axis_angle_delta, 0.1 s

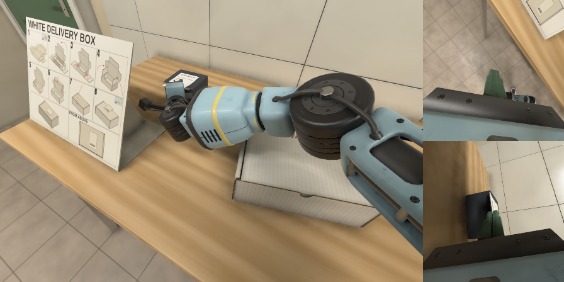R 798 0 881, 99 -1 -12, 12 0 99, 0. L 386 360 951, 35 0 -94, 0 -100 -1, 0. Base. Head -10 45. Camera 227 -14 1200, 70 -12 -71, -17 -98 0

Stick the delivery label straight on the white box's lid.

right position: 0.1 -0.1 2.2; rotation: -0.82 0.57 0.06 0.7; gripper: 0.0
left position: 0.0 0.0 0.1; rotation: -0.01 0.64 -0.77 0.2
base: 0.0 0.0 0.0
